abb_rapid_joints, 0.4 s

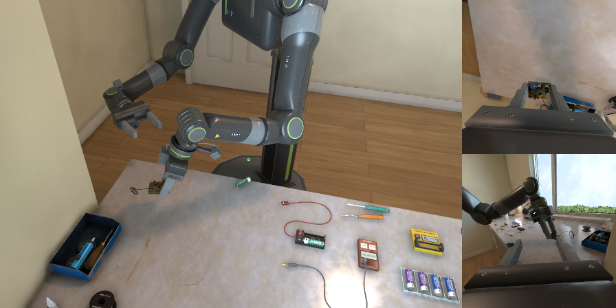R joints 39 -11 43 86 -81 80, 556 140 132, -12 99 0, 99 12 0, 70. L joints 22 27 90 36 -90 -21, 583 331 75, 33 -18 -93, 47 88 0, 45. Torso joints 711. Camera 820 1009 754, -43 -65 -63, -85 53 3
T_ROB_R: MoveAbsJ [39.1,-10.6,42.5,86.4,-80.8,80.1], vmax, fine, tool0;
T_ROB_R: g_MoveTo 70.4;
T_ROB_L: MoveAbsJ [22.0,26.9,90.1,36.1,-90.4,-20.9], vmax, fine, tool0;
T_ROB_L: g_MoveTo 45.1;
Set_torso [710.7];

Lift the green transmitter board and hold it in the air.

T_ROB_L: MoveAbsJ [25.4,29.2,93.5,51.1,-100.7,-43.8], vmax, fine, tool0;
T_ROB_L: g_MoveTo 35.5;
